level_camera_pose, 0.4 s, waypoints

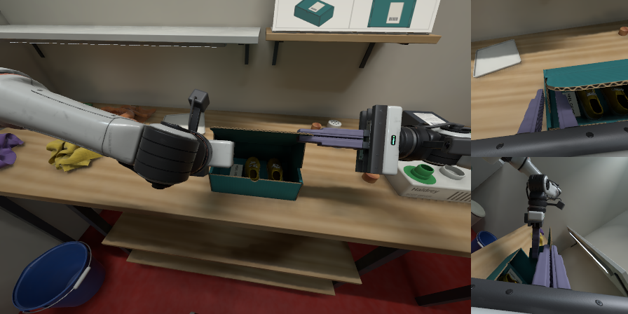R 141 194 281, -99 0 13, 9 -73 68, 2. L -54 291 348, 11 63 77, 99 -1 -12, 22. Base. Head 8 42. Camera 1210, 0 67 74, 100 0 0
R535548320401500513509427568002 L487573337511563577599499488022 B500500500 E500500

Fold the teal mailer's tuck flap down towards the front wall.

R535548320401500513509427568000 L486571330509573568599499489022
